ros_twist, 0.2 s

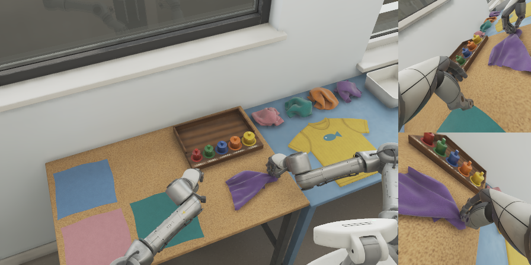R 623 -152 29, 0 0 -100, 100 1 0, 0, tips 20 59 129, 25 69 135, 6 59 134, -11 61 131. L 653 200 84, 15 -14 -98, -78 59 -20, 60, tips 12 -13 134, 25 -89 135, 6 -89 136, -11 -89 131. Base. Camera -160 492 1338, 64 -24 -73, -37 -93 -2

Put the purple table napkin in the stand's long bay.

right_twist: {linear: {x: 0.000, y: 0.000, z: 0.000}, angular: {x: 0.00, y: 0.00, z: 0.00}}
right_gripper: {position: 0.000}
right_thumb: {thumb_x: 0.000, thumb_y: 0.000, thumb_z: 0.000}
right_index: {index_x: 0.000, index_y: 0.000, index_z: 0.000}
right_middle: {middle_x: 0.000, middle_y: 0.000, middle_z: 0.000}
right_ring: {ring_x: 0.000, ring_y: 0.000, ring_z: 0.000}
left_twist: {linear: {x: 0.022, y: -0.070, z: -0.060}, angular: {x: -0.03, y: -0.09, z: -0.44}}
left_gripper: {position: 0.060}
left_thumb: {thumb_x: 0.000, thumb_y: 0.000, thumb_z: 0.000}
left_index: {index_x: 0.000, index_y: 0.000, index_z: 0.000}
left_middle: {middle_x: 0.000, middle_y: 0.000, middle_z: 0.000}
left_ring: {ring_x: 0.000, ring_y: 0.000, ring_z: 0.000}
cmd_vel: {linear: {x: 0.000, y: 0.000}, angular: {z: 0.00}}
